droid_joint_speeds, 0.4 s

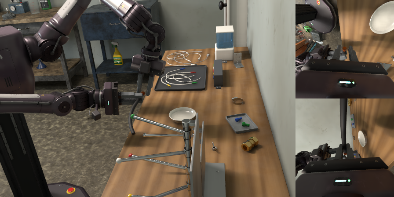R joints 88 -18 -113 77 12 -36 16, 445 404 136, 50 86 -12, -18 -4 -98, 11. L joints -14 136 -8 96 -50 59 64, 428 437 147, -6 -31 -95, 79 57 -23, 25. Torso joints 601. Camera 1297 -63 612, -77 45 -44, 55 83 -11

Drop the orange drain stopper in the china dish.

[0.00, 0.00, 0.00, 0.00, 0.00, 0.00, 0.00, 1.00, 0.00, 0.00, 0.00, 0.00, 0.00, 0.00, 0.00, 0.83, 0.000]
